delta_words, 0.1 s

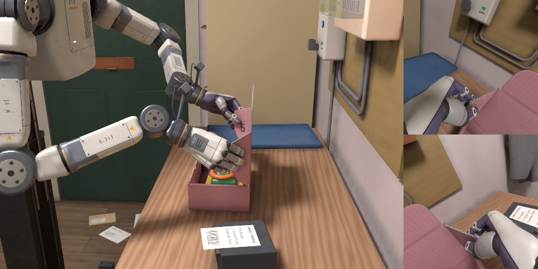R 80 390 945, 67 53 52, 59 5 -80, 0, tips 15 40 124, 22 54 126, 4 54 125, -13 52 121, -27 49 109. L 110 390 1218, 53 54 -65, -76 -4 -65, 0, tips 16 -40 124, 21 -53 126, 4 -52 125, -13 -51 121, -27 -50 109. Base. Camera 1331, -1 34 94, 100 2 0

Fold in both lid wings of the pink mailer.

R left 4 down 3 away 9 tipaway 1 cw 5 tipleft 1t502518494i498488495m500496499r500498499l500500500 L left 5 down 2 near 7 tipnear 2 ccw 5t502485495i499509497m500504498r500501500l500500500 B500500500
